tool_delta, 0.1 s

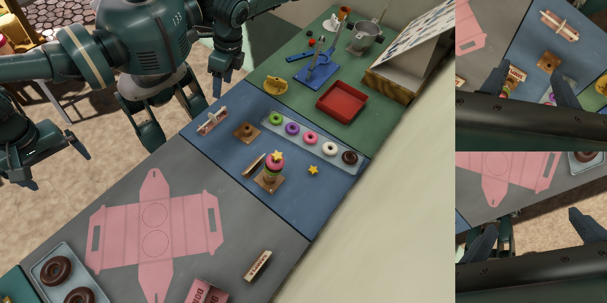R -374 511 253, 0 100 0, -78 0 -62, 110. L -16 527 519, -11 99 -9, 39 13 91, 64. Base. Camera 1627, 0 86 50, 100 0 0

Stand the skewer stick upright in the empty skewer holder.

R500500500500500500500 L482525502508502470498 B500500500
